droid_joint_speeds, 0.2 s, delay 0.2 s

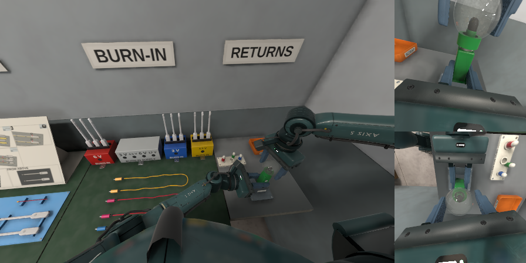R joints 105 75 -120 125 -96 75 -52, 349 -315 162, 0 0 -100, 98 20 0, 64. L joints 31 -14 -67 53 -64 32 -98, 347 -318 76, -5 -99 -15, -100 5 0, 27. Torso joints 458. Base. Camera 112 -13 592, 73 -12 -67, -16 -99 0

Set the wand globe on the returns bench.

[-0.14, 0.02, 0.15, 0.00, -0.03, 0.04, 1.97, 0.41, 0.00, 0.00, 0.00, 0.01, 0.00, 0.00, 0.00, 0.81, -0.001, 0.000, 0.000, 0.00]
